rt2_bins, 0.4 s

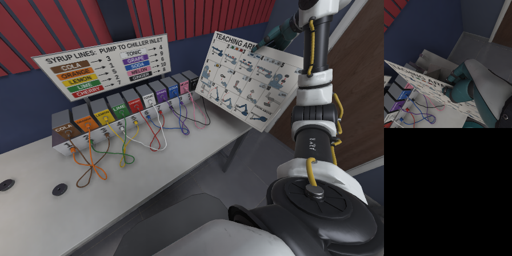R 493 -516 409, 45 62 -64, 43 -78 -45, 0, tips 14 40 124, 19 52 125, 4 52 126, -12 52 120, -29 49 109. Base. Head -25 48. Camera 78 -40 600, 58 -28 -76, -42 -91 1

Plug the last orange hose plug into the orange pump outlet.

0 120 184 130 128 126 179 255 128 128 128 128 128 128 128 128 128 128 128 128 128 128 128 128 128 128 128 128
